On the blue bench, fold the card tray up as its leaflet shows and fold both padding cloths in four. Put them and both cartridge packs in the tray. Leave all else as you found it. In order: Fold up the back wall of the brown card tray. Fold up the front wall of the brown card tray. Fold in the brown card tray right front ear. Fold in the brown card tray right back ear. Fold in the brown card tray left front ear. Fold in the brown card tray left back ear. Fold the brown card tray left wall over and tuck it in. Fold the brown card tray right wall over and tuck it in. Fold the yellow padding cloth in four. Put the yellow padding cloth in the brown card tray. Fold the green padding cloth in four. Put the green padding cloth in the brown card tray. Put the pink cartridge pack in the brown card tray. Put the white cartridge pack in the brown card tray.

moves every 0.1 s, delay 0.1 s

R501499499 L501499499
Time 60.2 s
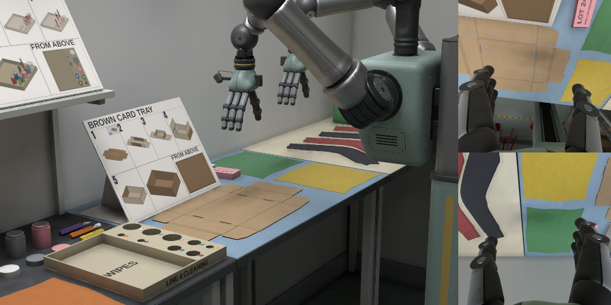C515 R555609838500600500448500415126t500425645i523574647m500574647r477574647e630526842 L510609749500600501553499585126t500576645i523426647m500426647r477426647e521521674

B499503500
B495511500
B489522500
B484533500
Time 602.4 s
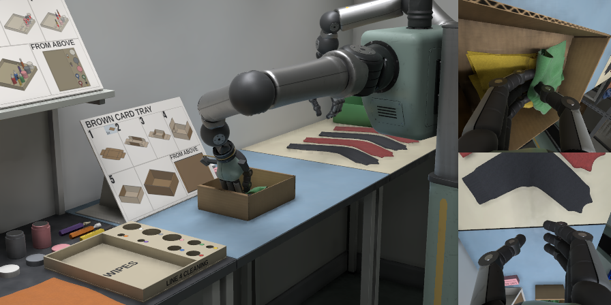C515 R581625853499600500582500443030t500476645i523523647m500523646r477523647e653532847 L509656728533584544550445567002t500508644i523492646m500489647r477493646e512570631

L502498501t500503500i500498500m500499500r500498500
L502498501t500505500i500495500m500496500r500495500
L502498501t500501500i500498500m500498500r500498500
L502498501t500504500i500495500m500495500r500495500
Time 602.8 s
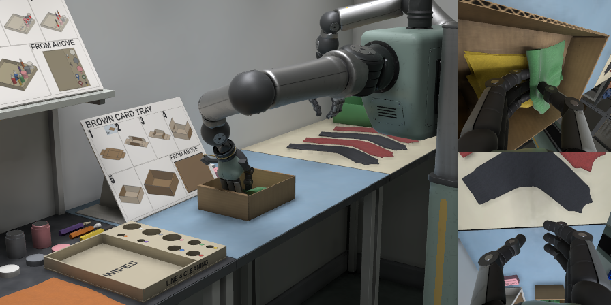C515 R581625853499600500582500443030t500476645i523523647m500523646r477523647e653532847 L509655729533584544550445567009t500514645i523488646m500488646r477488646e512569632

L502497501t500502500i500498500m500498500r500498500
L502498501t500505500i500495500m500495500r500495500
L503498501t500502500i500499500m500499500r500498500
L503498501t500505500i500496500m500496500r500495500
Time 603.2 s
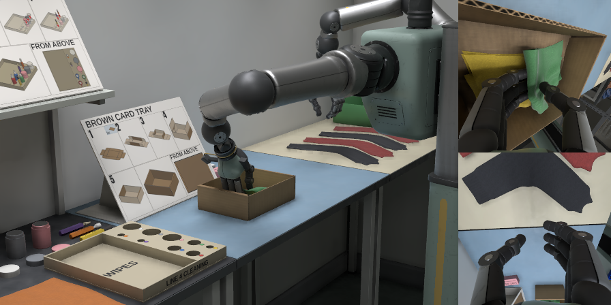C515 R581625853499600500582500443030t500476645i523523647m500523646r477523647e653532847 L509655730533584544550445567016t500517645i523484646m500484646r477484646e512569632

L502498501t500506500i500495500m500494500r500494500
Li500495500m500495500r500495500
hold
L501499500
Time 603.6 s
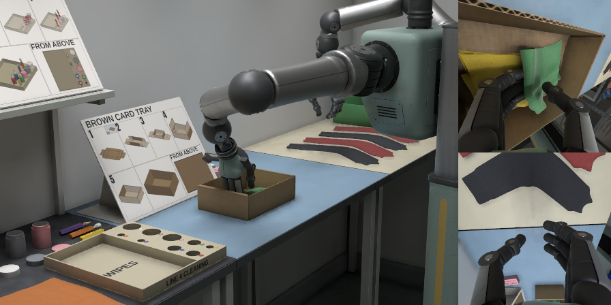C515 R581625853499600500582500443030t500476645i523523647m500523646r477523647e653532847 L510654730533584544550445567027t500523645i523479646m500478646r477478646e512569632

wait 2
L501498500499500501500t500502500i500497500m500497500r500498500
L501498499498500502500i500498500m500498500
L501498499497500502500t500504500i500496500m500496500r500496500
L501498499497500502500t500502500i500499500m500499500r500498500
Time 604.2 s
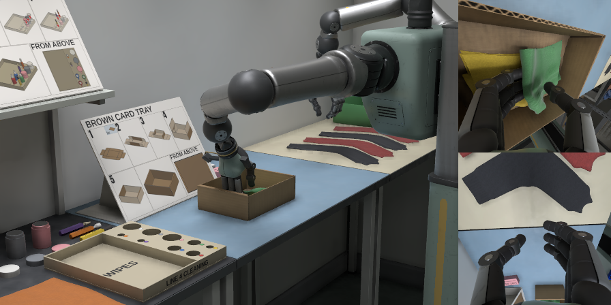C515 R581625853499600500582500443030t500476645i523523647m500523646r477523647e653532847 L510654730532585543551447568032t500525645i523476646m500476647r477476646e512569632

L501497500497500503500t500505500i500496500m500496500r500496500
L501497500497500503500t500502500i500499500m500499500r500498500
L501498499497500502500t500505500i500495500m500495500r500495500
L501498499497500502500t500501500i500498500m500498500r500498500
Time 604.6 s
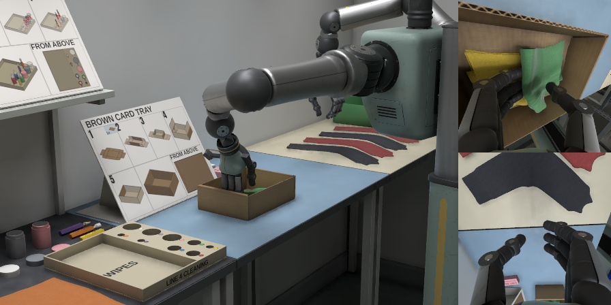C515 R581625853499600500582500443030t500476645i523523647m500523646r477523647e653532847 L510653730529588539553452570039t500529645i523473647m500473647r477473647e511568634

L501497500498500502500t500504500i500495500m500495500r500496500
L501497500498500502500t500501500i500499500m500499500r500499500
L501498499497500502500t500505500i500496500m500496500r500496500
L501498499497500502500t500502500i500499500m500499500r500499500
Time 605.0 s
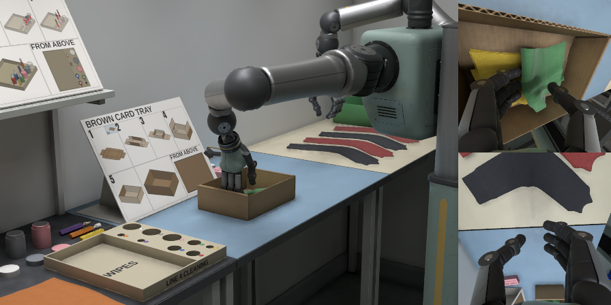C515 R581625853499600500582500443030t500476645i523523647m500523646r477523647e653532847 L509653729526590535554456572045t500532645i523469647m500469647r477469647e510568635

L501497500497500502500t500505500i500496500m500496500r500496500
L500497499497500502500t500501500i500499500m500499500r500499500
L500497500497500503500t500504500i500496500m500495500r500495500
L500496500497500503500t500502500i500498500m500498500r500498500
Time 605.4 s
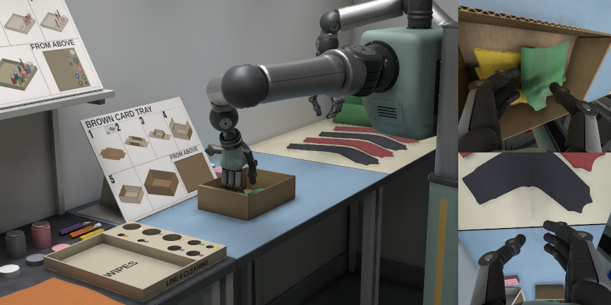C515 R581625853499600500582500443030t500476645i523523647m500523646r477523647e653532847 L509652729524592531555461574051t500535645i523467647m500467647r477467647e508567637

L500492501496500503500t500505500i500495500m500495500r500495500
L499487503495500504500t500502500i500499500m500499500r500499500
L500481504493500505500t500504500i500496500m500496500r500496500
L502477505492500506500t500502500i500499500m500499500r500499500
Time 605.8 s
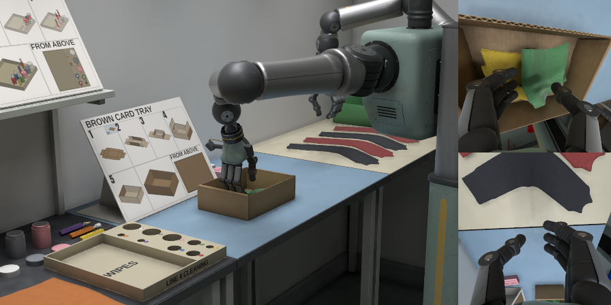C515 R581625853499600500582500443030t500476645i523523647m500523646r477523647e653532847 L508649730519595526557468576057t500538645i523463647m500463647r477463647e506565640

L505477504492500506500t500505500i500495500m500495500r500495500
L507478502493500505500t500502500i500499500m500499500r500499500
L508479501493500505500t500504500i500496500m500496500r500496500
L507481501494500505500t500507500i500493500m500494500r500493500
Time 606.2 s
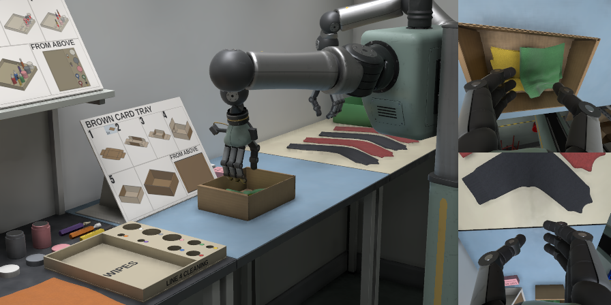C515 R581625853499600500582500443030t500476645i523523647m500523646r477523647e653532847 L510640731511598515559482579063t500541645i523460647m500460647r477460647e501559648

L504488501496500503500t500508500i500492500m500492500r500492500e496485516
Le498493506
L501499500
hold
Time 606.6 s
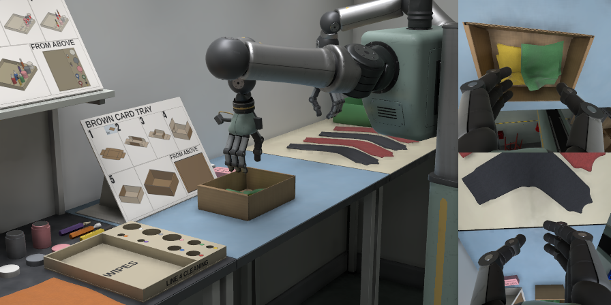C515 R581625853499600500582500443030t500476645i523523647m500523646r477523647e653532847 L511634732506599509559489580077t500548645i523453647m500453647r477453647e499554654

hold
hold
L505498514499499501500
L509496528498498501500e490476537
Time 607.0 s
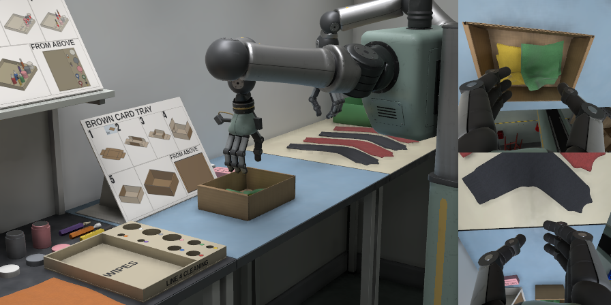C515 R581625853499600500582500443030t500476645i523523647m500523646r477523647e653532847 L511635732506599509559489580079t500549645i523453647m500452647r477452647e499554654

L510496533498498501500e492473545
L509496533498498502500e494479543
L510496531498498501500e496485543
L509496531499498501500
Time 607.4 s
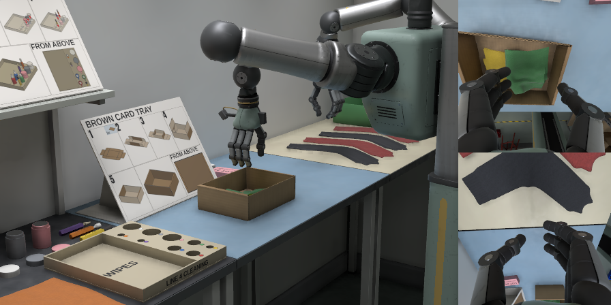C515 R581625854499600500582500443030t500476645i523523647m500523646r477523647e653532847 L515633745504600506557493582079t500549645i523452647m500452647r477452647e496544671

L506497531499498501500
L503499531499498501500
L500501530499498501500
L496501531499498501500t500499500i500501500m500501500r500501500
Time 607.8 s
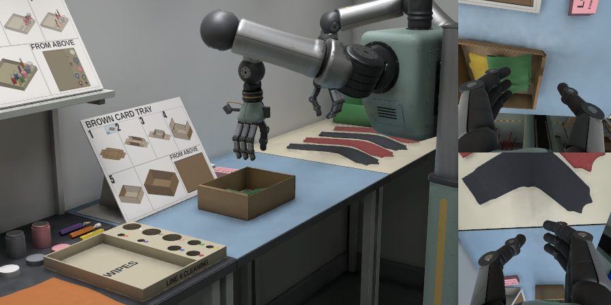C515 R581625853499600500582500443030t500476645i523523647m500523646r477523647e653532847 L517633759503600503554496584079t500549645i523452647m500452647r477452647e496540689

L492503530500498501500
L490504530
L489505529500499501500e506500530
L488504530499498501500t500499500i500501500m500501500r500501500e507499531
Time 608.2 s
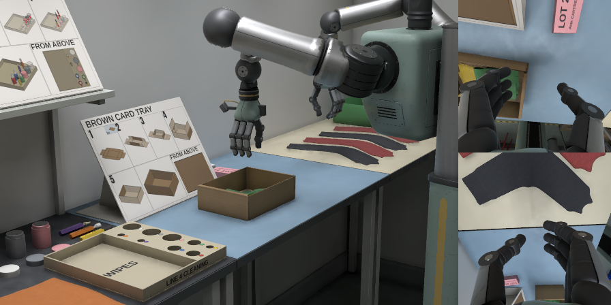C515 R581625853499600500582500443030t500476645i523523647m500523646r477523647e653532847 L514634773502600502552497585078t500549645i523453647m500453647r477453647e497540703

L489504529t500497500i500502500m500502500r500502500e507502529
L489505529500499501500t500499500i500501500m500501500
L489505530500498501500t500498500i500501500m500501500
L489505529t500495500i500503500m500503500r500503500
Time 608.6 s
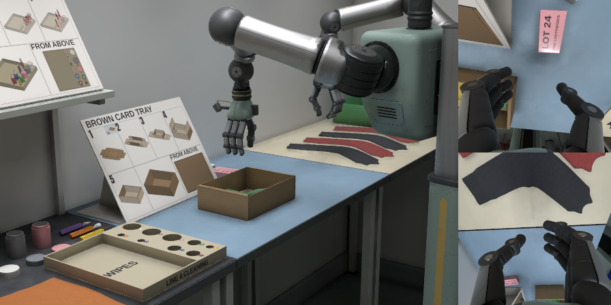C515 R581625853499600500582500443030t500476645i523523647m500523646r477523647e653532847 L508637786501600501551499586075t500547645i523454647m500454647r477454647e500540716

L488505530500499501500t500501500i500501500m500501500r500501500
L489504527500498501500t500496500i500503500m500503500r500503500
L494502516t500502500i500499500m500499500r500499500
Lt500501500
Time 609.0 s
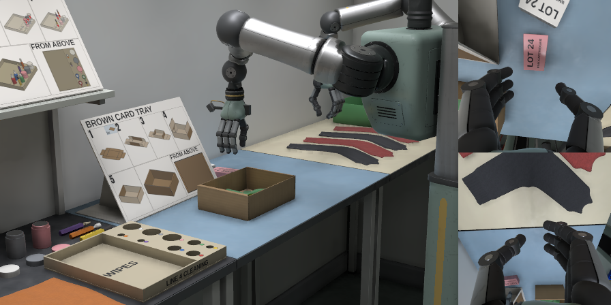C515 R581625853499600500582500443030t500476645i523523647m500523646r477523647e653532847 L503639800500600500548500588072t500546645i523456647m500455647r477456647e505543729

Li500499500m500499500
hold
hold
hold
